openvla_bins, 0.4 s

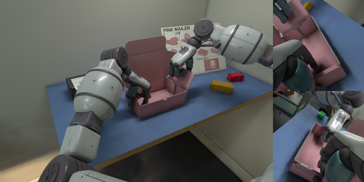R 202 -51 897, -1 84 54, -91 21 -36, 0, tips 24 24 134, 28 35 101, 7 42 102. L 5 61 853, -11 87 49, -87 16 -47, 26, tips 21 -26 153, 22 -91 155, 9 -55 93. Base. Camera 541, 0 -84 -54

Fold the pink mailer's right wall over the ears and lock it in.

151 85 114 129 130 123 0 128 128 128 129 134 130 129 128 128 128 128 128 128 128 128 71 128 129 128 128 128 128 128 128 128 128 128 128
